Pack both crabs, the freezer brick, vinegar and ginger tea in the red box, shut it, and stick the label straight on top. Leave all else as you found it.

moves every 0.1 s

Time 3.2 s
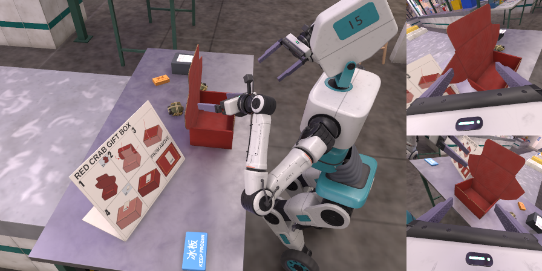C544 R575683543423552464450486586128e646701618 L514685490445546569581509558128e547709393

hold
R500498500 L500498500
R500492500e500492500 L500492500e500492500
R500485500e501485500 L500485500e500485500
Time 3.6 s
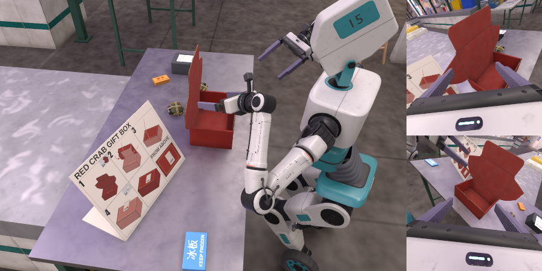C544 R575681543423552464450486586128e646699618 L514682490445546569581509558128e547707393

R500479500e500479500 L500478500e500478500
R500475500e498475500 L500474500e499473499
R500476500e498477500 L500477500e500475499
R500479500e499480500 L500479500e500478499
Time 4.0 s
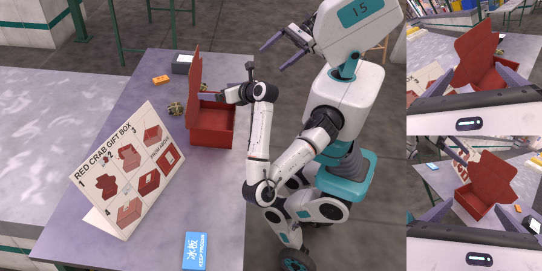C544 R575670543423552464450486586128e645689618 L514672490445546569581509558128e547697392

R500481500e500482500 L500481500e500481500
R500482500e500482500 L500482500e500483501
R500481500e500481500 L500482500e500482501
R500482500e501482500 L500482500e500482500
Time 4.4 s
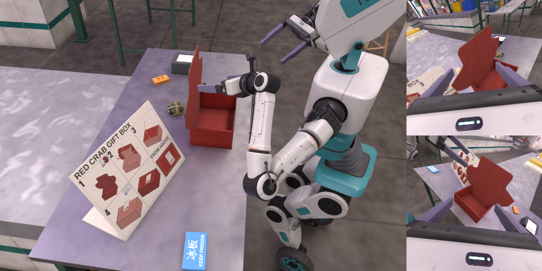C544 R575662543423552464450486586128e645681618 L514664490445546569581509558128e547688393

R500483500e501482500 L500482500e500482500
R500483500e500483500 L500483500e500483500
R500485500e501485500 L500485500e500486501
R500491500e503490500 L500491500e501493502
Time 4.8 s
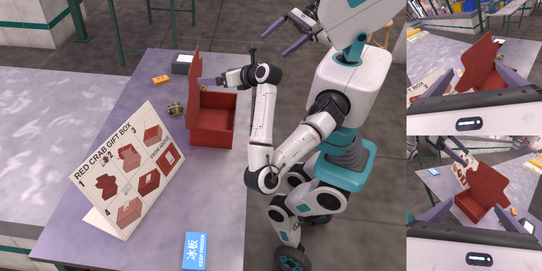C544 R575655543423552464451486586128e645674618 L514657490445546569581509558128e547681393

hold
hold
hold
hold
hold
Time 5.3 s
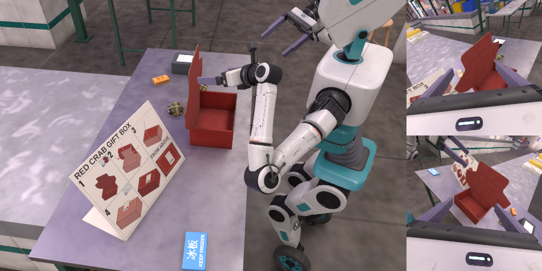C544 R575655543423552464451486586128e646673618 L514657490445546569581509558128e547681393

R490494499494499504500 L494490508507498501500
R480487500486499509497 L488479516515497503500
R472479505479500515500 L484467520524497506500
R469471512474502521500 L483457520531497509500
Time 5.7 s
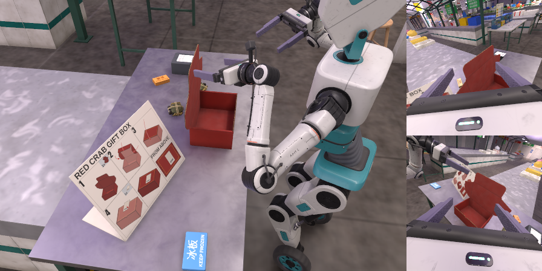C544 R567650544418535455451497587125e648683616 L510648496440528575578500562128e546687397

R474467521473503524497 L486453511533497511500
R482467529474505526496 L491453500534497512500
R491469539476508527500 L493456485534497513500
R498473548477510528500 L494461471533496515500
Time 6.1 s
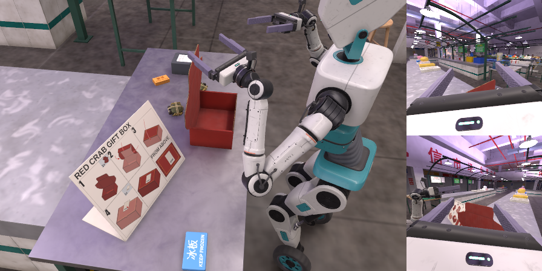C544 R558636556411485457455514588121e656708607 L505628496437479575578483561128e550709412

R504482559477513527500 L496468458533494516500
R509492568477515525496 L498476448532493516500
R514503573478517522500 L500486438532492516500
R517512573478518519500 L502494431532493515500
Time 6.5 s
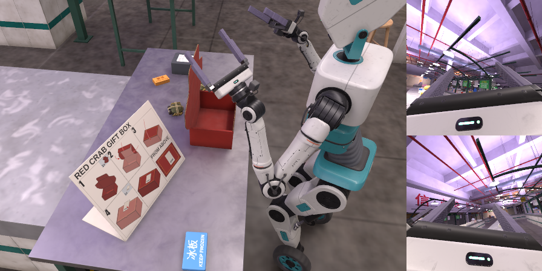C544 R562632584419443488466530589117e666727589 L504617475442434548578474557128e569730425

R518520570479518516500 L504500430533496513500
R517526566480517513497 L507502434533500511500
R517529560481515511500 L514497448531509511500e514503497
R518528554481513511500e498512474 L520490463528517512500
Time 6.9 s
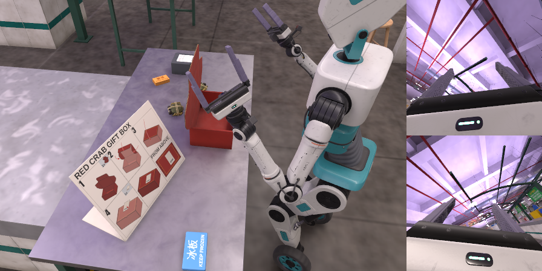C544 R569642613433430525479551584114e673732579 L509617448457410512585465540128e582735422

R518525549482511511500e491511475 L523483475525524512500
R516522546483509511497e487509480 L522480480523529511500
R515518543484506510500e484507483 L516482479522530508500
R515516542484505510500 L508486475522529504500
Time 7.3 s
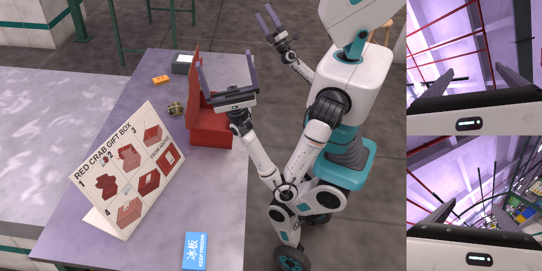C544 R576652633449431551480568571111e669736571 L518609438473404492596474490128e577733424

R515516543483504510500 L503488472523529502500
R514515544482504510496 L500490472522528501500
R512511538484503510500 L498492476519524500500
R511508531486501510500 L498493480516521501500e488495539
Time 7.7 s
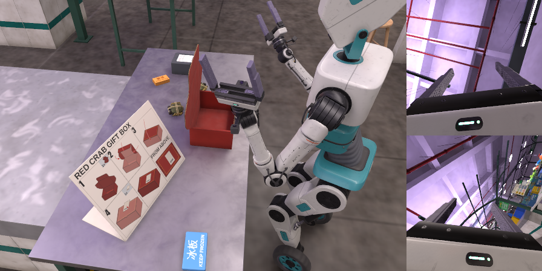C544 R582658652462440570472580553107e658737564 L518605426467409474583486445128e572734444

R511508531487501510500 L497494483515521502500e487494493
R512508536484500514500 L485498484516524497500e484491460
R513509545480500518496 L469502488517529492500e482487454
R508513549477499517500 L456510500515530486500e483484458
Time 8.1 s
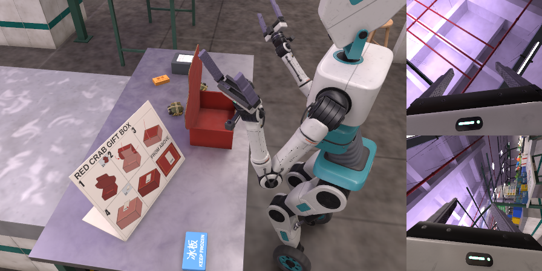C544 R587661668473452584454583533103e646734564 L512603419454418467556502417128e565730434

R500518550475497514500e491484536 L447520511512527480500e485483462
R492524550472494510500 L441531520509526474500
R482535549467491506500 L435548528507526466500
R475547543463488501496 L436567533505524459500
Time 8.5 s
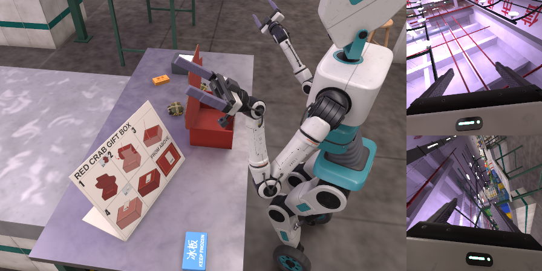C544 R583672691471487595440580493103e642726581 L486617426417448482520502402128e560722418

R472555531460485497500 L445583533502521454500e488476471
R476558516460483494500 L460593529499519451500e489475473
R483556500460481491500 L479600519497515449500e489476479
R493553487460480490497 L496597508496511451500e489478484
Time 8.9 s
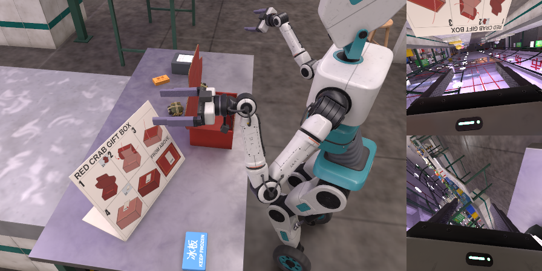C544 R573697698451543576455562436099e642712598 L468656438402516507492499400128e556713408

R506547476461480490500 L510583498495507456500e491480486
R518539470463481491500 L517564492495504464500e495478481
R529528469467485493500 L517542489496501474500e500478477
R533519473472490494500 L512526490498499483500e501483481
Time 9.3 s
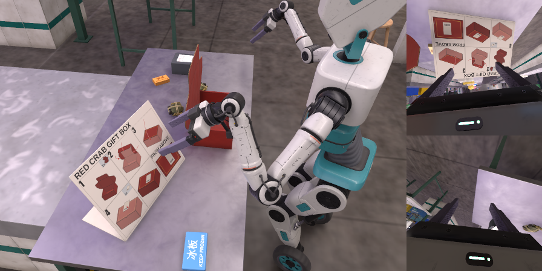C544 R579714687445579527484521404096e643698609 L474685436424564511485500401128e554704400

R532513481479495495500 L506511495e500491491
R525509488486498496500
R513505495
hold
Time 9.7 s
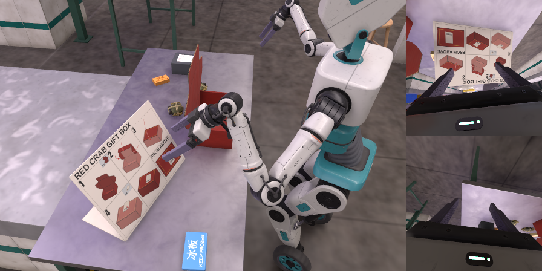C544 R590718681448585506489500401096e646692613 L476687434429569510486500401128e555702398

L499500500
hold
hold
hold
B502500505
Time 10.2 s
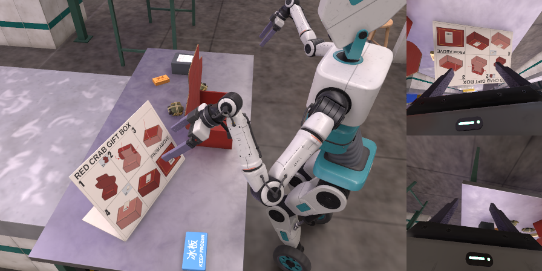C544 R590718681449586506489500401096e646692613 L475687434429569510486500401128e554702398

B508500516
B514500530
R498501500 L499501499 B520501543
R498500499 B525501553
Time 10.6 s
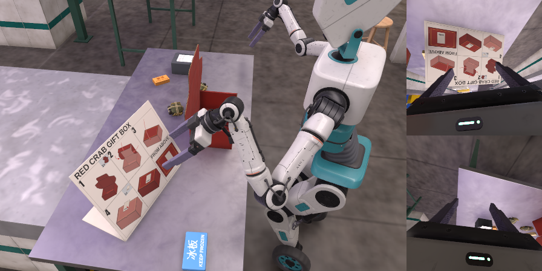C544 R569718678448585501498500400096e631692615 L476687423428569504494500400128e558703393

R498499499 L500501499 B529502562
B531502568
R499500500500499500500 L500501499 B533502572
B534502574
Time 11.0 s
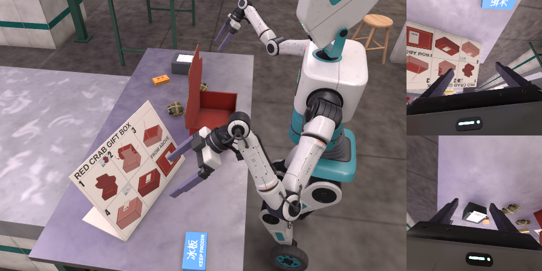C544 R519718664449586490519500402096e593692615 L481687395428569490515501401128e567703383

R500500500 B534502573
B532502569
B529502563
B525502554
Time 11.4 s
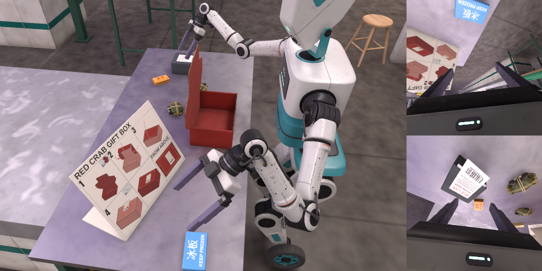C544 R471718640453586480540500408096e554692607 L491688369432569475535501406128e578703375

L500499500 B520501544
R501500501 B514501532
R502500502500501500500 L500499501 B508500519
hold
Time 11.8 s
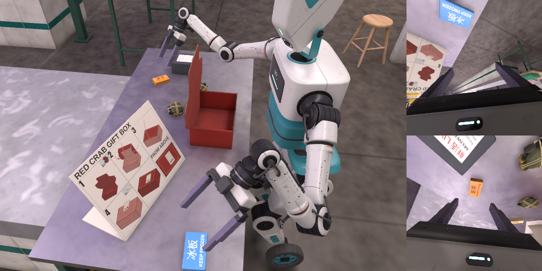C544 R451718624455586475548500412096e536692600 L498688356435569468545501411128e584703372

R501499502 L500499501
hold
hold
hold
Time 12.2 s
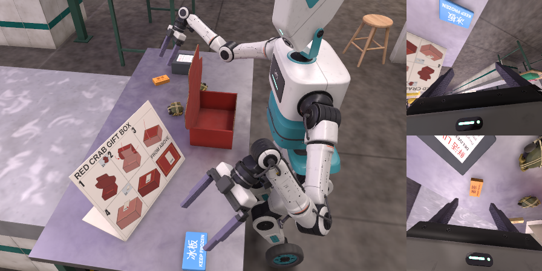C544 R451718625455586475548500412096e537692601 L498687357435569468545500411128e584702372

hold
R498513499
R495527497
R492538495500499500500
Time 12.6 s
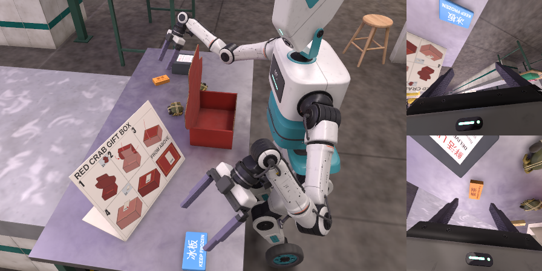C544 R450726624455586475548500412096e537694600 L498687357435569468545500411128e584702372

R490543495500499500497
R488543494
R488538493
R490528495
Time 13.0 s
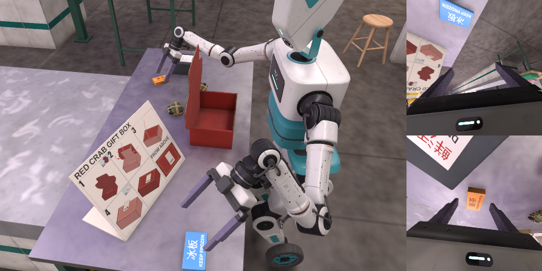C544 R445744621455586474549500413093e537697597 L498687357435569468545500411128e584702372

R494518497
R497508498500500500460
R499502499500500500460
R499499500500500500460
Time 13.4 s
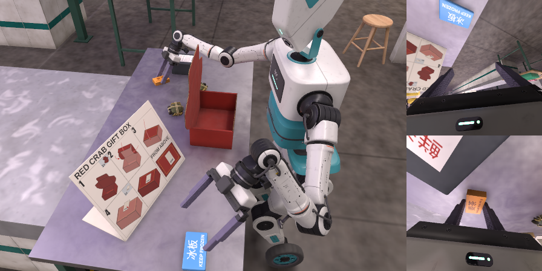C544 R443747620455586475549500413053e536697597 L498687357435569468545500411128e584702372

R500500500500500500460
R500500501501500500460
R500500501500500500460
R500500500
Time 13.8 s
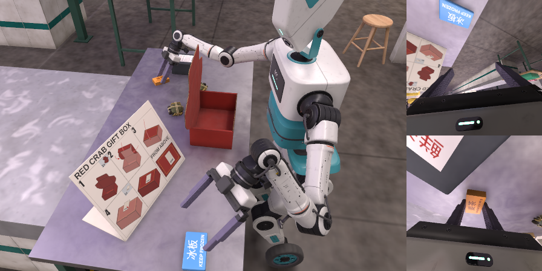C544 R443747620455586474549500413049e536696597 L498687357435569468545500411128e584702372

R500498500500500500490
R500487500500500500490
R500473500500500500490
R500456500
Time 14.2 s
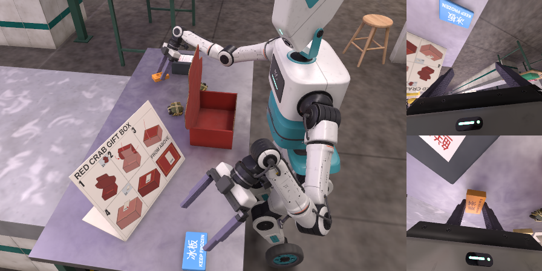C544 R443739620455586475549500413048e536695597 L498687357435569468545500411128e584702372

R500447500
R501451500500500500500
R501463500
R500481500
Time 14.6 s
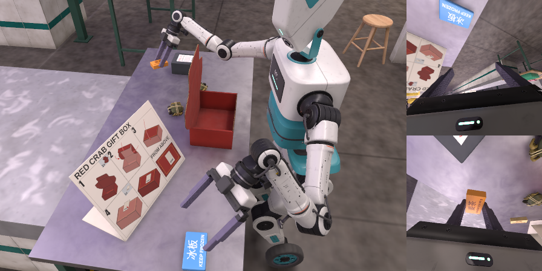C544 R443720620455586475549500413048e533688598 L498687357435569468545500411128e584702372

R500494500
hold
hold
B499500499
B492500497
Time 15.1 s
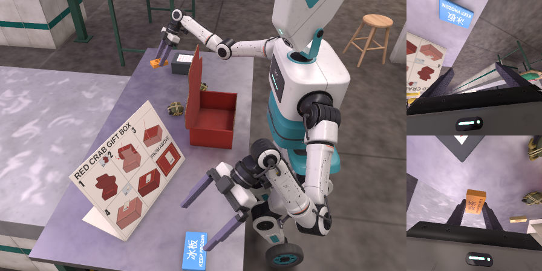C544 R444719620455586475549500413048e533687598 L498687357435569468545500411128e584702372

B480500492
B466500486
B454501480
B446501477
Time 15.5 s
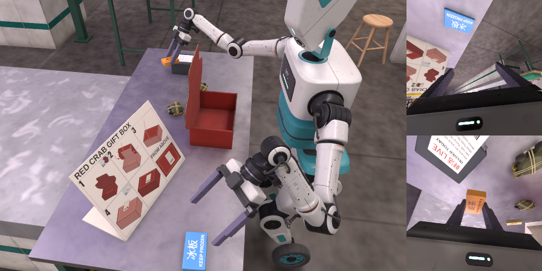C544 R462720627454586477545500411048e550687601 L506687362434569470541500409128e592702373

R501499501 L500499500 B441502475
B440502474
L500500500 B443501475
R500500499 B449501478
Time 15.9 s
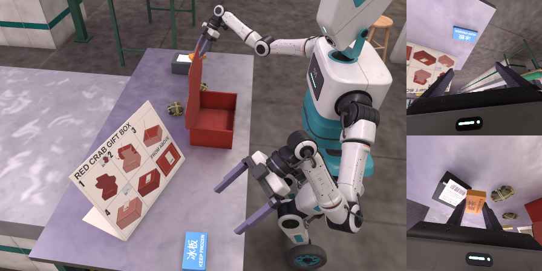C544 R499719638452586480538500408048e585687606 L522687370432569476534500406128e609702374

B458501482
R498501498 L500501499 B470501487
B483500493
hold
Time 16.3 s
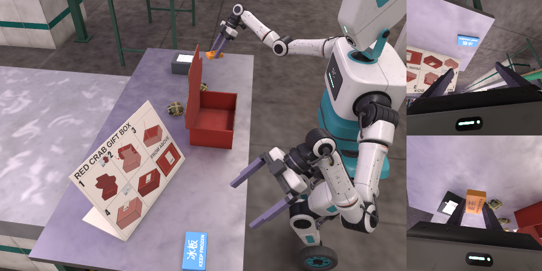C544 R519719642451586482534500406048e604687606 L531687373431569478530501405128e618702374

hold
hold
hold
hold
